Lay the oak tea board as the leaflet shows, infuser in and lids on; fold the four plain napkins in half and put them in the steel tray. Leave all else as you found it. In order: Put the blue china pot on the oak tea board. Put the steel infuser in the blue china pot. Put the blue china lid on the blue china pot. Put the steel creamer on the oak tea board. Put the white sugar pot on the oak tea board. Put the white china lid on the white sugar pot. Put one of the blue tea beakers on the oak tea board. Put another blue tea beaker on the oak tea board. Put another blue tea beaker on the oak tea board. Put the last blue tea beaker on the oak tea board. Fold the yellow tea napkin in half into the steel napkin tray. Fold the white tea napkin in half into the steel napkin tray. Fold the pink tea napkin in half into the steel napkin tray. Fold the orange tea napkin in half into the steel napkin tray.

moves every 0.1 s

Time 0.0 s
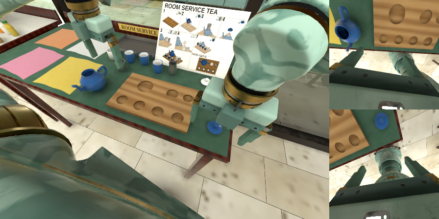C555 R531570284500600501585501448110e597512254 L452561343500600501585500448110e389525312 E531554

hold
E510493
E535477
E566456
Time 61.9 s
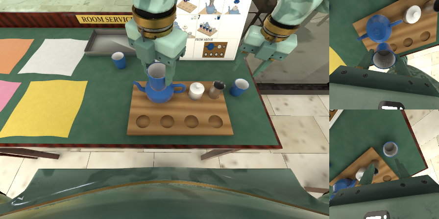C563 R569580326500600500591500459057e621520277 L497566305500600501582500443057e424501300 E500563

R520502502500501500500 L514522467
R516506501 L512527471
R511509501500501500500 L511531475
R507512500 L508534481
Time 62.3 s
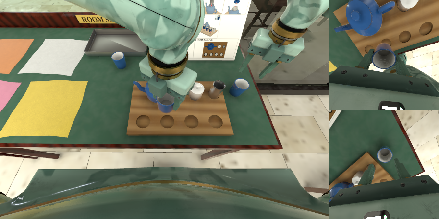C563 R575583327499600500590501457057e624521273 L502578293500600501582500443057e432504303 E500563

R503513500 L505535488e512523509
R501513500 L502534494e508526509
R500513500 L500531498
R500512499 L500526500
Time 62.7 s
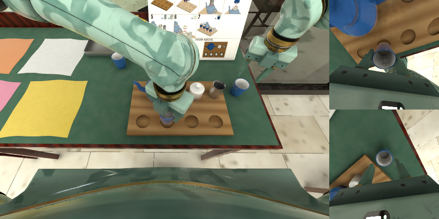C563 R576588327500600500590500457057e624524273 L503591291500600500582500443057e436513306 E500563

R499510499 L500520500
R499505499 L499511499
R500501499
hold
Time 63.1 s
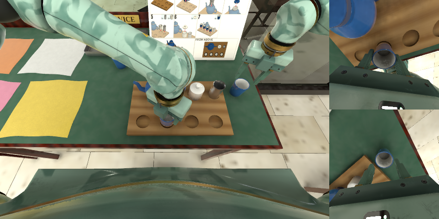C563 R576591327500600500590500457057e624525274 L503597291501600500582500443057e436517307 E500563

hold
R500503500500500500520 L500500500
R500506500 L500502500
R500508500 L500503499
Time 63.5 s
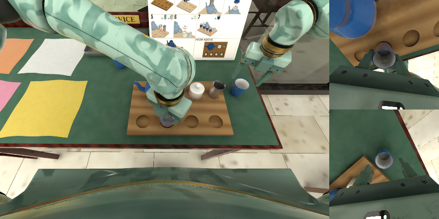C563 R576592327500600500590500457077e624525274 L503597291501600500582500443057e436518307 E500563

R500509499 L500503499
R500510499 L499503499
R500511499 L499504500
R500510500500500499500 L500504500
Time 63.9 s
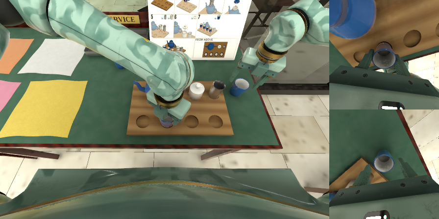C563 R576597327500600500590500457077e624527274 L503599291501600500582500443057e436519308 E500563

R500509500 L500503500
R500508500 L500502499
R500507499 L500502499
R500506499 L500502499
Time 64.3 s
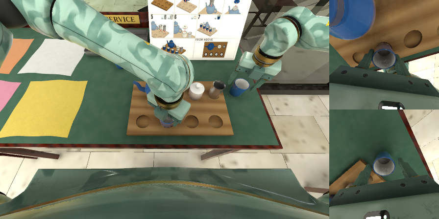C563 R576601327501600500590500457077e623529275 L503601291501600500582500443057e437520308 E500563

R500506499 L500502500
R500506500 L500502500
R499505500 L500502499
hold
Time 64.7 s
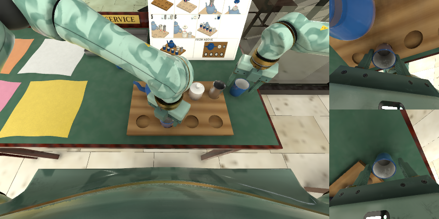C563 R576603327501600500590499457077e623530275 L503601291501600500582500443057e437521308 E500563

L499501499
hold
hold
R500499500500500500495 L500501499500501501519
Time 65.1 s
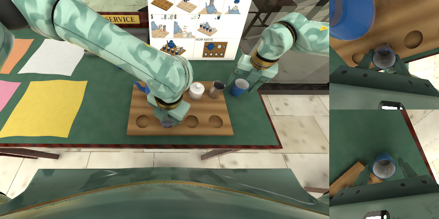C563 R576603327500600500590500457077e623530276 L503601291501600500582499443057e437521308 E500563

hold
R500499499500500500495
hold
R500500500500500500495
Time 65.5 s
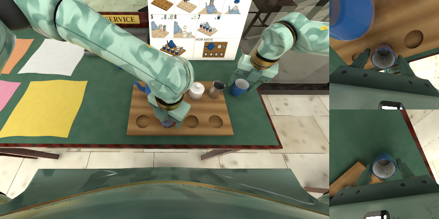C563 R576603327500600500590500457063e623530275 L503602291500600500581500442076e437521308 E500563

R500500500
R500500499500500500495
R500499499
R500499500500500500495
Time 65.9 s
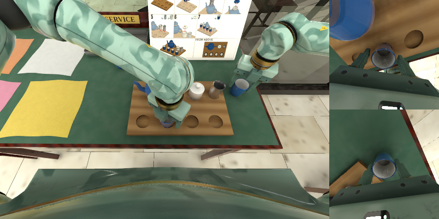C563 R576603327500600500590500457058e623530275 L503602291500600500581500442076e437521308 E500563

hold
R500499499500500500495
R500499499
hold
hold
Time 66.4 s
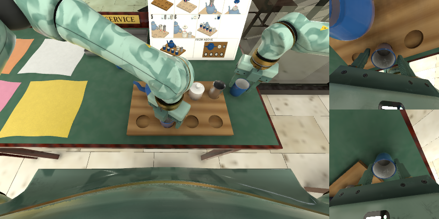C563 R576603327500600500590500457057e623530275 L503602291500600500581500442076e437521308 E500563

R499494500 L499490500
R499488499 L499478500
R500483499 L499468500
R500481499 L499464500
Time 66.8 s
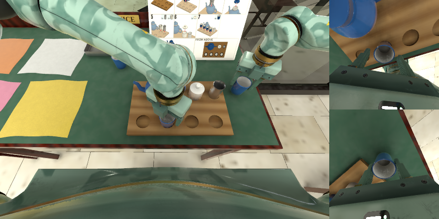C563 R576599327500600500590500457057e624528275 L503594291500600501581500442076e436515307 E500563

R500478499 L494464505500499500500
R499478496 L487466511
R498480491 L479472517499499500500e471491494
R498484486e501495496 L473478522499498500500e466496493
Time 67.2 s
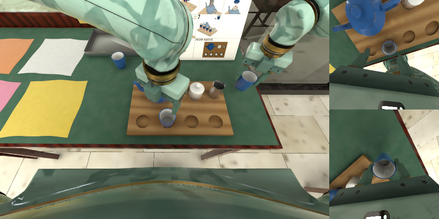C563 R576591325500600500590500457057e624525273 L498580295500600500582500443076e427507303 E500563

R497489481500499500500e507498489 L469483525500497500500
R496493476e508499487 L468485527
R496494473500499501500 L468486528500498501500
R495496472 L469488529500498501500
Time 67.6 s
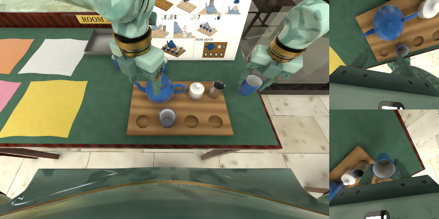C563 R574587316500600500591500458057e628525268 L485573307501600500584500445076e413506299 E500563

R493497473499499500500 L471492532500497500500
R491497475499498500500 L473496535500497500500
R488497478 L475499537
R486498480500499500500 L477501538500498501500
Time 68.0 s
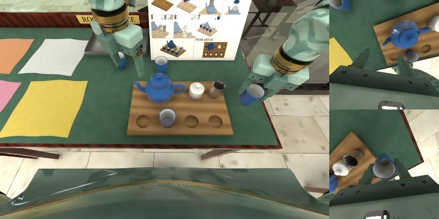C563 R570586305500600500592500460057e630525264 L473571322501600500586499448076e405509297 E500563

R482500482500498500500 L478503539501497501500
R479500483 L478504540501497500500
R477500485500499500500 L478504540501497500500
R475500487500498500500 L477504539501497501500
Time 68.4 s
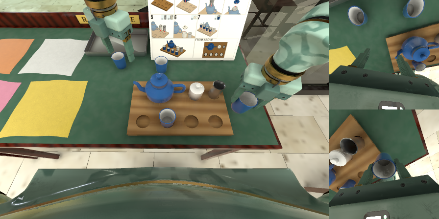C563 R562587298500600500592500462057e627524268 L464573339501600499588499452076e404513298 E500563

R474501488 L478504539501497501500
R475501489500498501500 L478504540
R477502490 L479504540501498500500
R480503490 L480505537501497500500
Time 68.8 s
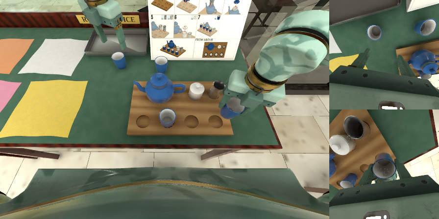C563 R551587294500600500593500464057e621524277 L454574356500600499589499455076e407518301 E500563

R485507493500499500500 L484512530
R491511495e492502510 L489520522
R496514497 L495526512501499500500
R499514499 L498529505
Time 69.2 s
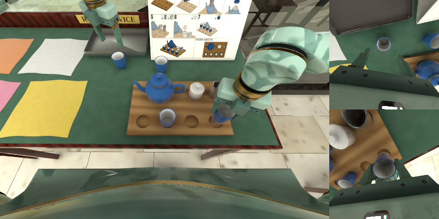C563 R547591292500600500594500465057e617525282 L449580366501600499590499457076e412524304 E500563

R500513499 L500526501
R500511499 L501521500
R500506499 L501512500
hold
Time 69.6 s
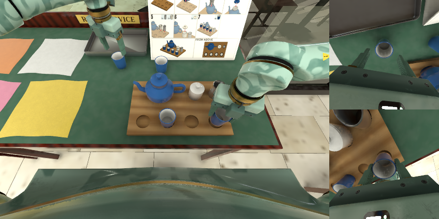C563 R547596291500600500594500465057e617528283 L449591367501600500591499458076e412529304 E500563

L500499499
hold
R500500500
R500501500 L500503500
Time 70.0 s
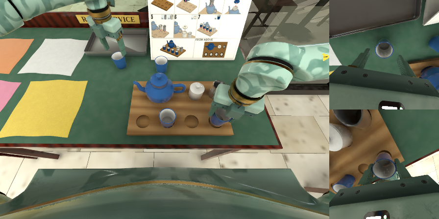C563 R547597291500600500594500465057e617528283 L449591367501600500591499458076e412529304 E500563

R500503500 L500507500
R501504499 L500510500500501501500
R501504499 L500511499
R500504499 L501512499
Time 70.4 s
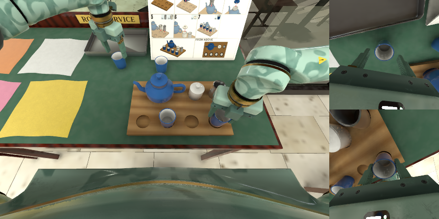C563 R547598291500600500594500465057e617529283 L449595367500600500590500457076e412532304 E500563

R500505500 L500511500
R500504500 L500510500
R500504500 L500509500
R500503499 L500508500
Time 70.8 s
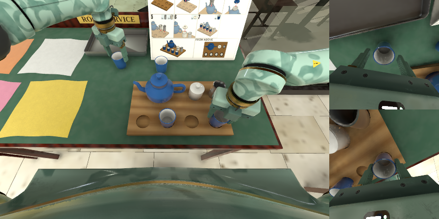C563 R547600292500600500594500465057e617530283 L449600367500600500590500457076e413534305 E500563

R500503499 L500507500
R500502499 L500506499
R500502500 L500505499
hold
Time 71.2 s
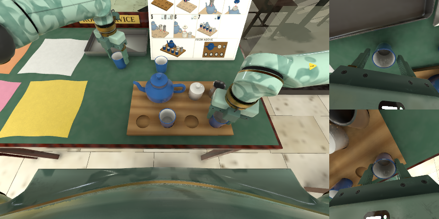C563 R547602292500600500594500465057e617531283 L449603367500600500590500457076e413536305 E500563

hold
hold
R500501499500500500519 L500500500500500500495
hold
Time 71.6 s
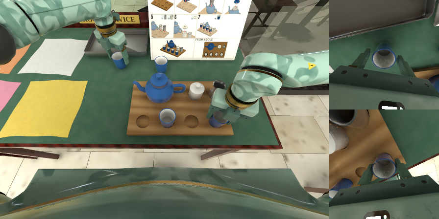C563 R547602292500600500594500465060e617531284 L449603367500600500590500457075e413536305 E500563

L500499499500500500495
hold
L500499499500500501495
hold
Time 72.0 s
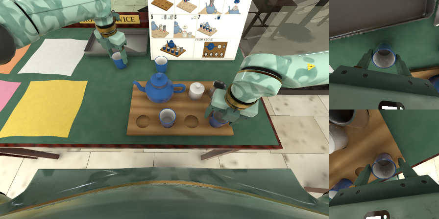C563 R547602291500600500594500465076e617531284 L449603367500600500590500457061e413536305 E500563

L500500500500500500495
hold
L500499500500500500495
hold
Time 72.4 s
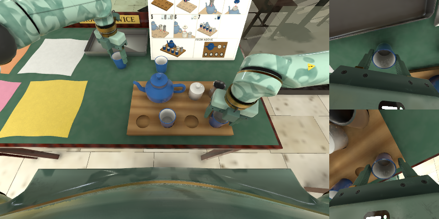C563 R547602291500600500594500465076e617531284 L449603367500600500590500457057e414536305 E500563

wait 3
L500499499
hold
hold
R500489500 L500489499
R500478500 L500478499
